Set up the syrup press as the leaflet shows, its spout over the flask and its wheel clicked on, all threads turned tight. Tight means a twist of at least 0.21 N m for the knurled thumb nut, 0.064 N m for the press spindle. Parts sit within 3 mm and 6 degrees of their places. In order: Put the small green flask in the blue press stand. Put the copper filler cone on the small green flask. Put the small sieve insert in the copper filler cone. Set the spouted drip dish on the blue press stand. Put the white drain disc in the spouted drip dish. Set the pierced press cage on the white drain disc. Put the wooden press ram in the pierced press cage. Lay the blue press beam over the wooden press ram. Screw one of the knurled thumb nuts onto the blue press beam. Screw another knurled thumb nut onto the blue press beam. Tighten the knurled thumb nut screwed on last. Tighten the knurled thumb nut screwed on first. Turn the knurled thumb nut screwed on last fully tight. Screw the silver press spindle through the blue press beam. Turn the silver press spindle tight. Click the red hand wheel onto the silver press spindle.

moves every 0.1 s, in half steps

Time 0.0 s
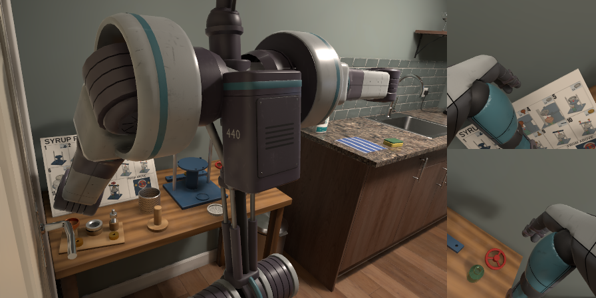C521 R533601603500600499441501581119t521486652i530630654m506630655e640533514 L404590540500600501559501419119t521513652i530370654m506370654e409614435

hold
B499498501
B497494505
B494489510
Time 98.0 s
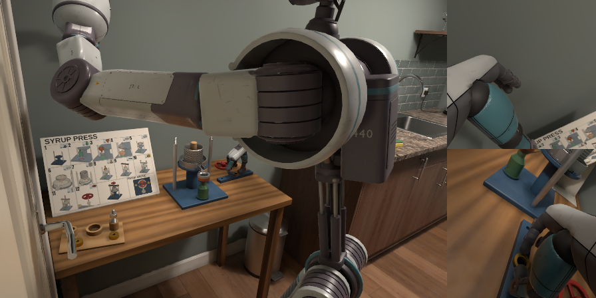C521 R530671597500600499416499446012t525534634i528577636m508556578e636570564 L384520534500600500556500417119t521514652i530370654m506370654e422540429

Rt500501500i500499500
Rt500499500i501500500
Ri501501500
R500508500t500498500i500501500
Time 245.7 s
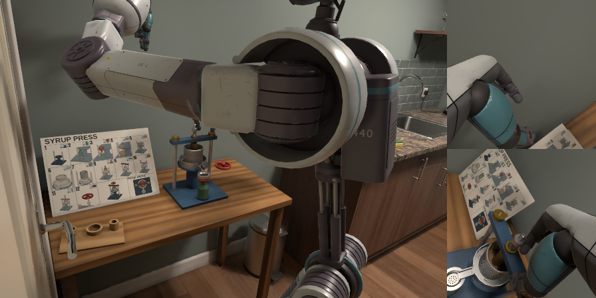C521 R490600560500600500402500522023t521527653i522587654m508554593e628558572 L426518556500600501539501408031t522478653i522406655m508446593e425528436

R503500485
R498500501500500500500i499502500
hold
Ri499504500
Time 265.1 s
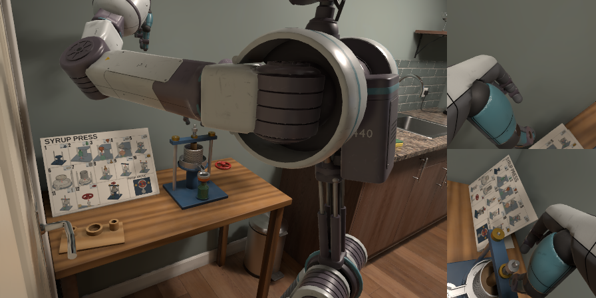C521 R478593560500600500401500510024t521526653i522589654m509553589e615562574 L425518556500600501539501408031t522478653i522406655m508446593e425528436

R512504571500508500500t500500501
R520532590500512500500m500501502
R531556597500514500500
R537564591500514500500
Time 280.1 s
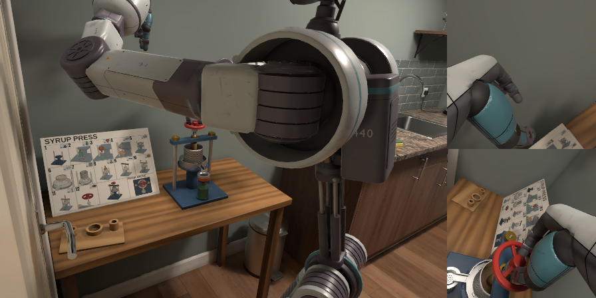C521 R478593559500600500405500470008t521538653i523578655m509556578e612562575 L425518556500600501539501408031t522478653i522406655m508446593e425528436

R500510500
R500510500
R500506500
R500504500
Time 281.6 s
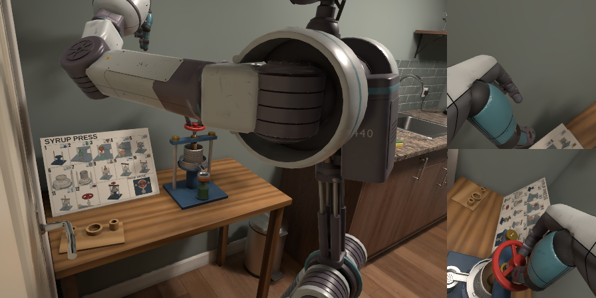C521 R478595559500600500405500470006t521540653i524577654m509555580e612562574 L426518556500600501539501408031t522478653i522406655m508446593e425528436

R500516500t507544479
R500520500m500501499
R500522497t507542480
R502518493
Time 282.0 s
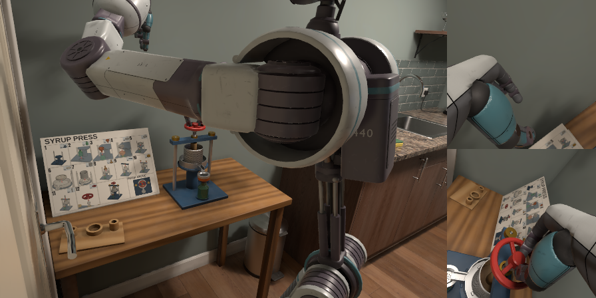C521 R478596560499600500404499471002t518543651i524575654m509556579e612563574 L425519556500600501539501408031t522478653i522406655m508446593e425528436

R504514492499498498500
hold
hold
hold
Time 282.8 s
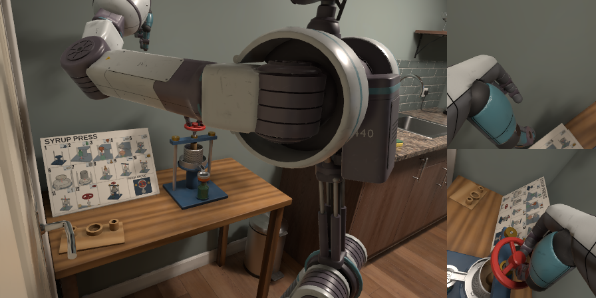C521 R477598560499600500404499471000t514549649i524574653m509556579e613563574 L426518556500600501539501408031t522478653i522406655m508446593e425528436

R502532490
R505526488
R507526489t514533484
hold
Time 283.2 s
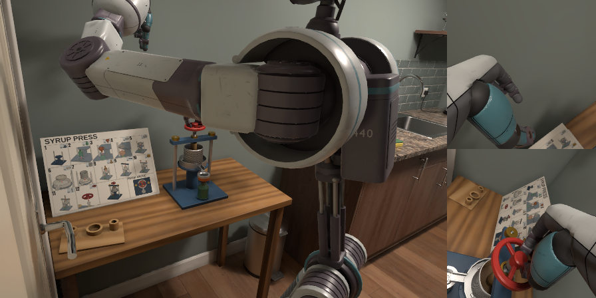C521 R477599560498600499404498471000t511551648i524572653m509556579e613564574 L425518556500600501539501408031t522478653i522406655m508446593e425528436

hold
hold
hold
R503502497500500497500
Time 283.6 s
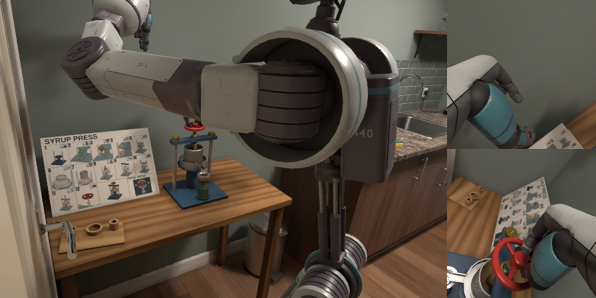C521 R477599560498600499404498471000t511551648i524572653m509556579e613564574 L425519556500600501539501408031t522478653i522406655m508446593e425528436

R505506496501498494500
R506508495
Rt514532485i507463481
hold
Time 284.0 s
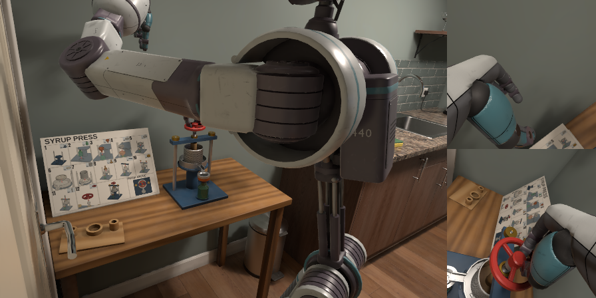C521 R476598560499600499404499471000t512553648i525571653m509556579e612564574 L425518556500600501539501408031t522478653i522406655m508446593e425528436

hold
R508504491i507462479
R508502491
hold
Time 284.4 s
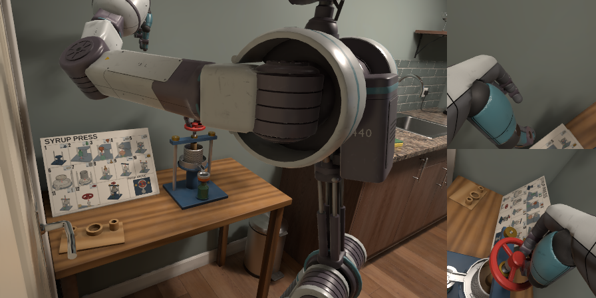C521 R476598560499600499404499471000t512553648i525571653m509556579e612564574 L425518556500600501539501408031t522478653i522406655m508446593e425528436

hold
R509502492
hold
Rt511524489i505470485
Rt504508497i502489496
R509504492t500499500i499500500
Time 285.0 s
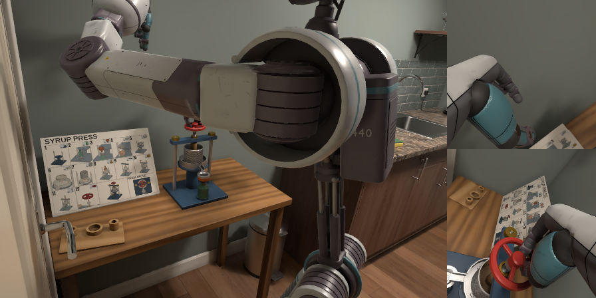C521 R477598560499600499404499471000t511553648i525572654m509556579e612564574 L425518556500600501539501408031t522478653i522406655m508446593e425528436

Ri499500500
R506502492t501499500i500499499
Rt502498500i501499499
R505502493t503496500i501500499
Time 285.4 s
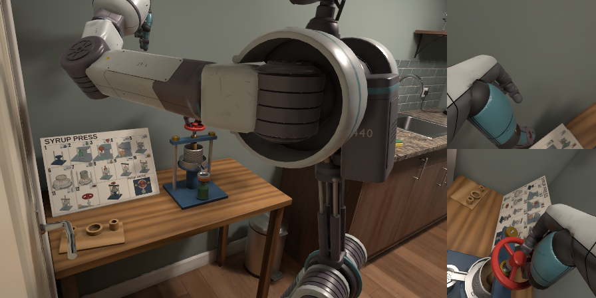C521 R477598560500600499404499470000t510551648i524575654m509556579e612564574 L425518556500600501539501408031t522478653i522406655m508446593e425528436

R505500493t506487503i500505500m500498503
R504496492t510479504i499512500m500499504
R502478493t512478504i499513500m500499509
R503456495t508486503i498514501m500499509
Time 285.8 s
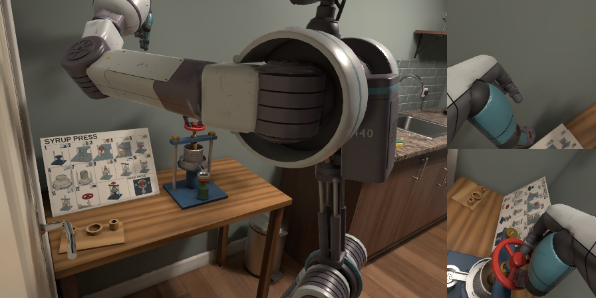C521 R478595560500600499405500470016t519533652i523585654m509554586e612563574 L426518556500600501539501408031t522478653i522406655m508446593e425528436

R520432493t507489503i498512501m500500507
R544418490t503497502i499505501m500500505
R570426481t499503500i500497500
R585444474
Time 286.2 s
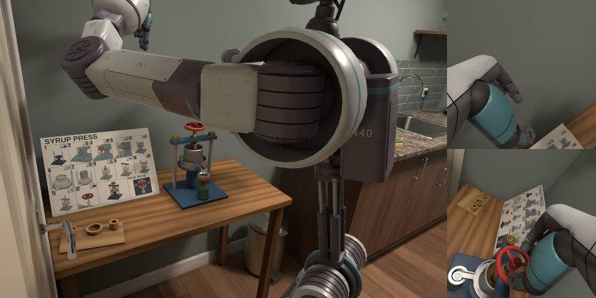C521 R488580557500600500405500470024t523528654i522591655m509554592e618556575 L425518556500600501539501408031t522478653i522406655m508446593e425528436

R583464472t498504499i501495500
R569478474i501496500
R540490482i500499500
Rt500511498i501490498m500500498
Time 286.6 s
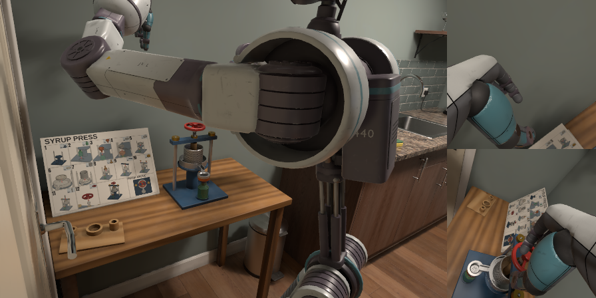C521 R500576552500600500405500470019t522531653i523587655m509554593e633547573 L426518556500600501539501408031t522478653i522406655m508446593e425528436

Rt500499500i500499500m499500500
Rt500502500i500497500
Rt499495501i499503501
hold
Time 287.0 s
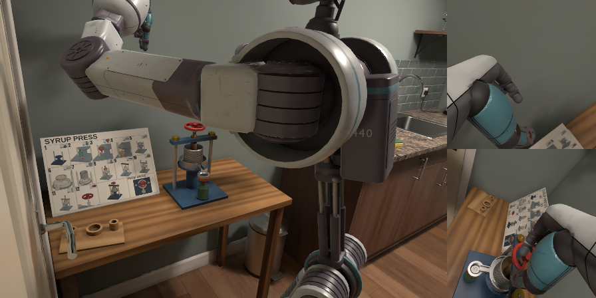C521 R499576552500600499405500470016t521533653i523585655m508554592e632547573 L425518556500600501539501408031t522478653i522406655m508446593e425528436

hold
Rt500499500
R500502500
hold
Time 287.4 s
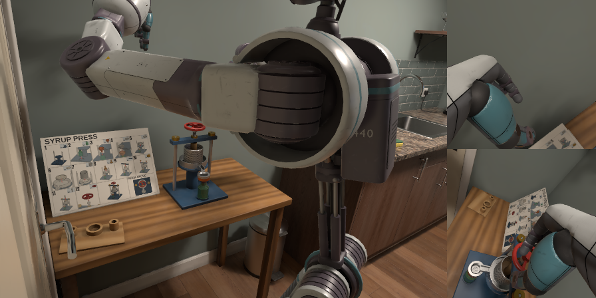C521 R500576552500600499405500470018t521531653i523585655m508554592e633547573 L425518556500600501539501408031t522478653i522406655m508446593e425528436

hold
hold
hold
hold
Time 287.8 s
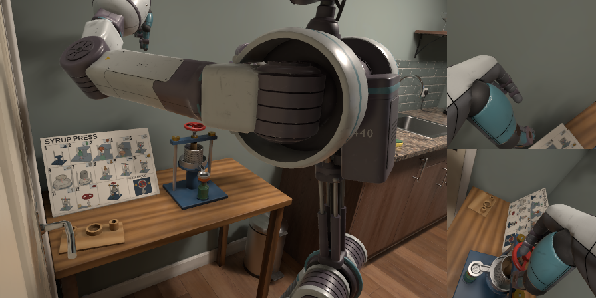C521 R500576552500600499405500470018t521531653i523585655m508554592e633547573 L426518556500600501539501408031t522478653i522406655m508446593e425528436

hold
hold
hold
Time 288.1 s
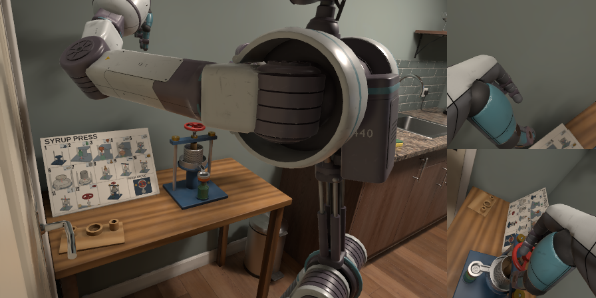C521 R500576552500600499405500470018t521531653i523585655m508554592e633547573 L425518556500600501539501408031t522478653i522406655m508446593e425528436

hold
hold
hold
L500500500
done
